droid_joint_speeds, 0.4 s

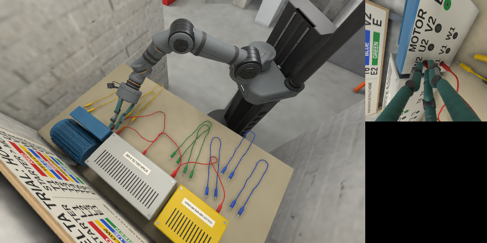R joints -34 52 62 80 -74 -55 -89, 799 125 128, 63 57 -52, 39 -82 -42, 16. Torso joints 821. Base. Camera 586 518 831, -13 -43 -90, -97 25 3

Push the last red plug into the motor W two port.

[0.02, -0.02, 0.00, -0.01, -0.02, 0.00, 0.02, 0.76, 0.000, 0.000, 0.000, 0.000]
